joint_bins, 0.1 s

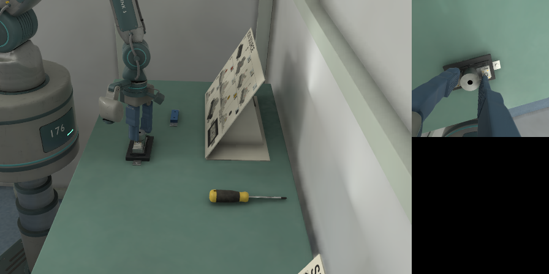R joints -13 33 135 -22 15 -139, 392 59 883, -1 -10 -99, -11 -99 10, 42. Torso joints 246. Camera 1051 -894 1601, -35 77 -53, 90 43 3

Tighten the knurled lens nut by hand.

128 128 128 129 128 122 6 128
